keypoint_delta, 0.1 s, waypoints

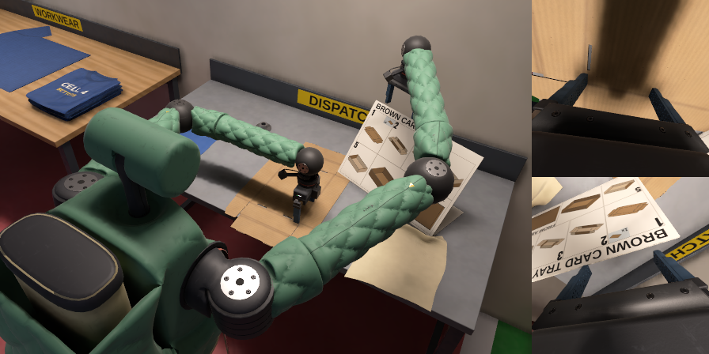R 482 776 1275, 0 100 0, -55 0 83, 110. L 151 1039 1036, 0 100 0, 50 0 87, 109. Base. Camera 1054, 1 65 76, 100 -2 0

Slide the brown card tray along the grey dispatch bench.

R502501501496500499497500500 L499519498503501505498501498 B500500500
